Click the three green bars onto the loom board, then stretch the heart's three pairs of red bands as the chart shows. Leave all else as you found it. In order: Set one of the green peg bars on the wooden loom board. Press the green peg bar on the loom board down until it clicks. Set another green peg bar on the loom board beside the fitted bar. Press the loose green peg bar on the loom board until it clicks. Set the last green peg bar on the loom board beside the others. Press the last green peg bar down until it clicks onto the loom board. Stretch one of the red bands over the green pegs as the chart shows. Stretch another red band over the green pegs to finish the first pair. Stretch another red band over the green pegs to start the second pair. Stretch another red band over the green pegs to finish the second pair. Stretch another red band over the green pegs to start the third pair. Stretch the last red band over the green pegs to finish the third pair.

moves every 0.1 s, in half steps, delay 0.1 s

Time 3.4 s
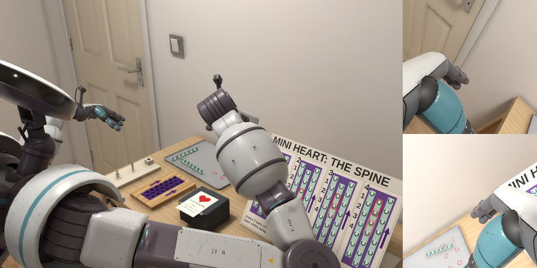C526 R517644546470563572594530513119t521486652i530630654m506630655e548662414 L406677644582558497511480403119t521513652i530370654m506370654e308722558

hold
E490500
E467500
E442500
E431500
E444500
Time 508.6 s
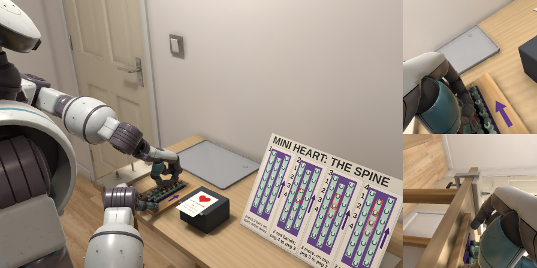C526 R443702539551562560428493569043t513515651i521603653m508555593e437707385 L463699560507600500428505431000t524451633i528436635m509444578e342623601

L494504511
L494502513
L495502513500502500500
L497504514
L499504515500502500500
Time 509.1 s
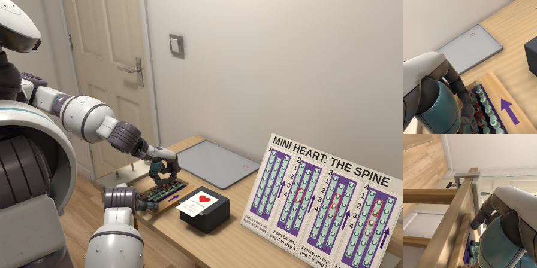C526 R443702539551562560428493569043t513515651i521603653m508555593e437707385 L462699562507600500427505432000t524451633i528436635m509444578e339622601

L499502515
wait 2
Ri505496501
hold
L503504503
L507502504498496499500
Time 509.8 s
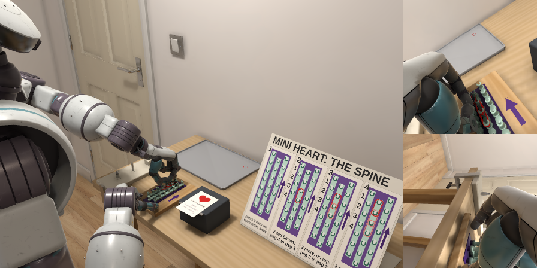C526 R443702538551562560428493569043t513515651i521603653m508555593e438707385 L462699564507600500427505432000t524451633i528437635m509444578e338621601

L511500504498492499500
L515502501500492500500
Ri505496500 L515502499500492500500t502486492i503514491
L511502498t501490495i502510494m500499499
L505502498t501492496i502508495
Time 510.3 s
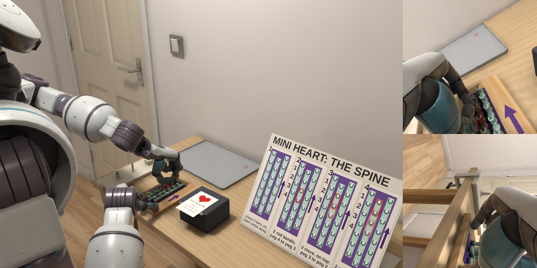C526 R443702538551562560428493569043t513515651i521603653m508555593e438707385 L464699564508600500431505428000t524451633i528437635m509444578e341623601

L498502493
L491504489
L487504487m500501501
L487502487
L489504488t500491495i500509494e499496502
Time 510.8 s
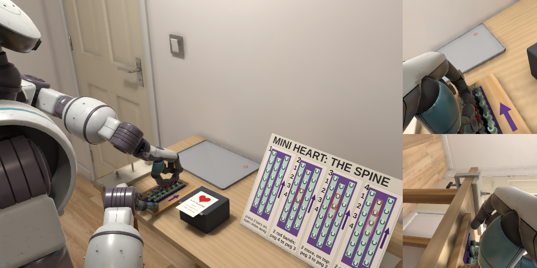C526 R443702539551562560428493569043t513515651i521603653m508555593e437707385 L463699561508600500431505428000t525451634i530436635m509444578e341624600

L493504489500504500500i500509495
L496502492500506500500t501490495i501510494
L494502498499504502500t502488494i503512493
L494502504499504502500t502487492i503514491
L495504509500504500500t502485491i503515490
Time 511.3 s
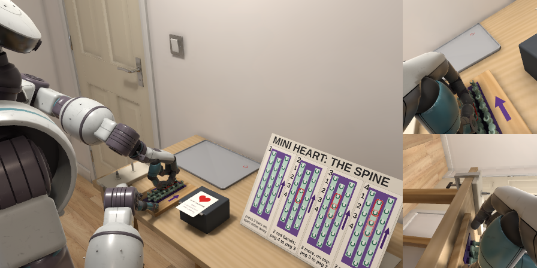C526 R443702539551562560428493569043t513515651i521603653m508555593e437707385 L461699559508600500429505430000t524451634i528436635m509444578e341623601

L494504511t503484490i504517489
L495504513500502500500t503483490
L499504516500504500500
Ri505495501 L500502517i504517489
L502504518
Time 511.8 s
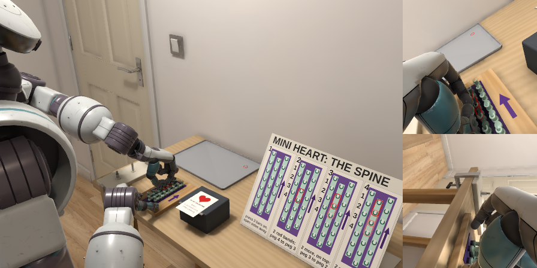C526 R443702539551562560428493569043t513515651i521603653m508555593e437707385 L460699561508600500427506432000t524450633i528436635m509444578e338621601

L507504515
L508502513
L510502514
hold
L509504511500500500500t503481489
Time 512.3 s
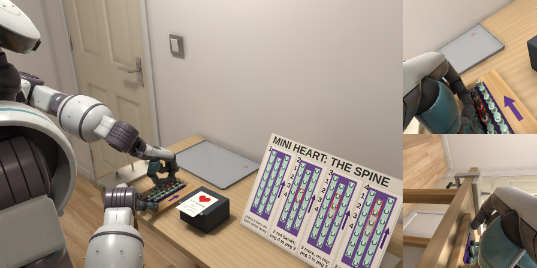C526 R443702539551562560428493569043t513515651i521603653m508555593e438707385 L460699563508600500427506432000t524452634i528438635m509444578e337621601

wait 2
L504502508
L501500503
Ri505496501 L502500501
L499500497t502483491i503515490
Lt502486493i503511492m500499499
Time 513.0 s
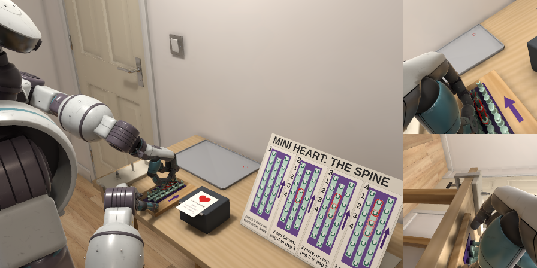C526 R443702539551562560428493569043t513515651i521603653m508555593e437707385 L461699563508600500427506432000t524452633i528438635m509444578e337621601

Lt501487493
Lt501489494i502509493
Lt502487493i503511492
L502502501t502484492i503514491m500501501
L505502498t502483491i503516490
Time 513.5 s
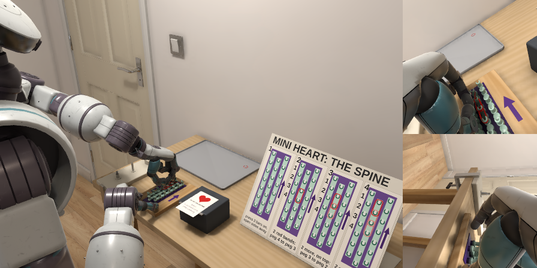C526 R443702538551562560428493569043t513515651i521603653m508555593e438707385 L460698563508600500427506432000t525451633i529437635m509443578e337621601

L509504492497502501500t503482489i504517488
Ri505496500 L511504491
L514502490t502485492i503514491
L516502491t501489494i502511493m500499499
L515502493t501490495i502510494
